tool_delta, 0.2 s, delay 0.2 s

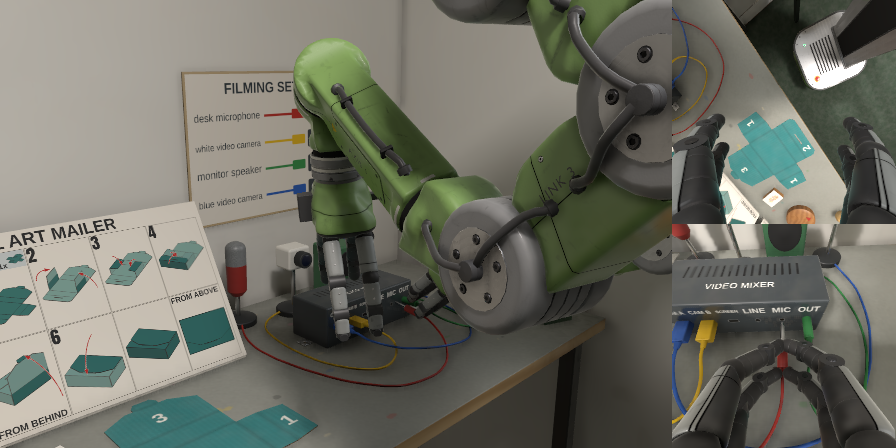R 161 445 1146, -48 72 50, 73 0 69, 0, tips 19 -5 147, 18 5 148, -18 6 148, -18 -10 147. L 14 267 711, 8 99 10, 14 9 -99, 126, tips 18 74 147, 18 -74 147, -18 -74 147, -18 74 147. Base. Camera 507, 0 24 97, 100 0 0

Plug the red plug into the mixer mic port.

R502500501500500500500t500520489i500469481m500471483r500529484 L500500500500500500500
